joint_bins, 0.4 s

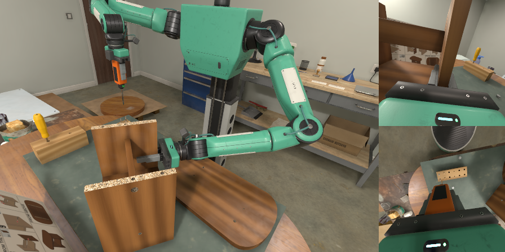R joints 111 61 -112 129 -84 82 -110, 443 -268 478, -1 -1 -100, 9 100 -1, 42. L joints 37 39 -72 97 -74 -24 -54, 658 80 332, 81 -58 2, -58 -81 2, 16. Torso joints 812. Base. Camera 987 479 772, -71 -46 -53, -58 82 6

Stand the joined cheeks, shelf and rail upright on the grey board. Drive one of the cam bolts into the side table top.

128 128 128 128 128 128 128 74 127 126 127 126 125 128 127 0 128 128 128 128
